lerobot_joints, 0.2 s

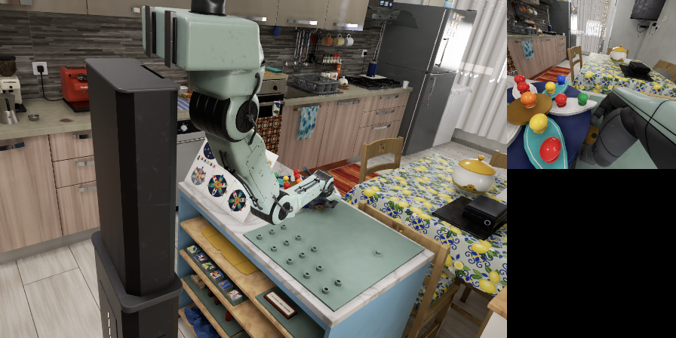R joints -18 30 59 8 -45 28, 766 287 28, 5 45 -89, 100 -8 2, 31, tips 19 21 149, 19 90 150, 8 53 89, -13 49 80. Torso joints 737. Base. Camera -307 -632 812, 55 72 -43, 82 -56 11
{"j1.pos": -18.0, "j2.pos": 30.4, "j3.pos": 59.3, "j4.pos": 7.6, "j5.pos": -45.0, "j6.pos": 28.4, "grip.pos": 27, "thumb_x.pos": 19.0, "thumb_y.pos": 21.3, "thumb_z.pos": 148.8, "index_x.pos": 19.5, "index_y.pos": 90.2, "index_z.pos": 149.5, "middle_x.pos": 8.3, "middle_y.pos": 52.9, "middle_z.pos": 89.1, "ring_x.pos": -13.5, "ring_y.pos": 48.5, "ring_z.pos": 79.7, "t1.pos": 737.2, "forward.pos": 0.0, "left.pos": 0.0, "turn_left.pos": 0.0}

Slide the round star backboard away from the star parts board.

{"j1.pos": -19.2, "j2.pos": 32.5, "j3.pos": 55.3, "j4.pos": 6.7, "j5.pos": -42.5, "j6.pos": 29.5, "grip.pos": 17, "thumb_x.pos": 20.0, "thumb_y.pos": 29.3, "thumb_z.pos": 147.8, "index_x.pos": 20.4, "index_y.pos": 83.6, "index_z.pos": 149.0, "middle_x.pos": 8.3, "middle_y.pos": 52.9, "middle_z.pos": 85.2, "ring_x.pos": -13.5, "ring_y.pos": 48.5, "ring_z.pos": 75.7, "t1.pos": 737.0, "forward.pos": 0.0, "left.pos": 0.0, "turn_left.pos": 0.0}
